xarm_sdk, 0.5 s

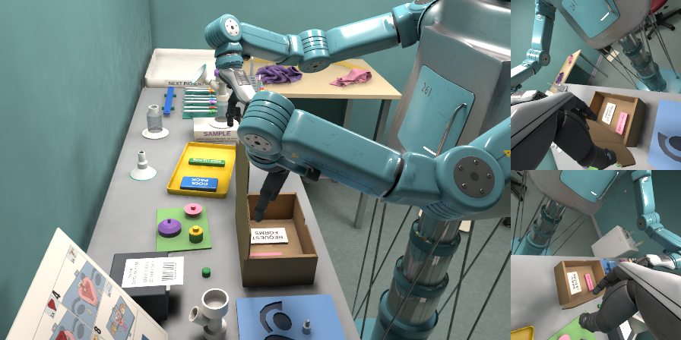R 528 -145 246, 17 -1 -99, -47 88 -9, 25, tips 16 19 124, 15 75 126, 6 43 74. L 520 164 237, 17 -1 -98, 52 85 8, 41, tips 15 -8 125, 15 -85 126, 6 -43 74. Base. Camera 681 766 684, -19 -84 -52, -98 18 6
right.set_servo_cartesian([527.6, -144.9, 246.4, -174.7, 8.4, -151.0])
right.set_gripper_position(222)
right.move_thumb(15.5, 18.8, 124.5)
right.move_index(15.1, 74.7, 125.6)
right.move_middle(6.3, 43.1, 73.8)
left.set_servo_cartesian([520.1, 163.5, 237.1, 175.4, 8.9, 147.8])
left.set_gripper_position(364)
left.move_thumb(15.3, -8.3, 124.7)
left.move_index(15.0, -85.2, 125.7)
left.move_middle(6.2, -43.4, 74.0)
base.move(0.0, 0.0, 0.0)

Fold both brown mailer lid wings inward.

right.set_servo_cartesian([529.5, -143.7, 244.8, -174.7, 8.4, -151.0])
right.set_gripper_position(219)
right.move_thumb(15.3, 18.4, 124.4)
right.move_index(15.0, 74.4, 125.6)
right.move_middle(6.3, 43.9, 73.2)
left.set_servo_cartesian([554.2, 187.4, 243.2, 174.1, 8.2, 142.5])
left.set_gripper_position(362)
left.move_thumb(15.2, -7.7, 124.7)
left.move_index(15.0, -85.0, 125.7)
left.move_middle(6.2, -43.5, 73.5)
base.move(0.0, -0.2, 0.0)
